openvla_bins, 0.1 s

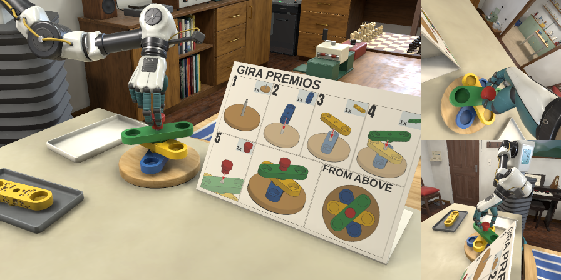R -125 -55 1030, 0 89 45, -15 44 -88, 30, tips 16 24 124, 24 69 125, 6 69 126, -10 43 56, -22 42 51. Base. Camera 544, 0 -90 -44

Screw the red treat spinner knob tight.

128 128 128 128 92 110 87 128 125 128 128 130 128 128 130 128 128 128 128 128 128 128 128 128 128
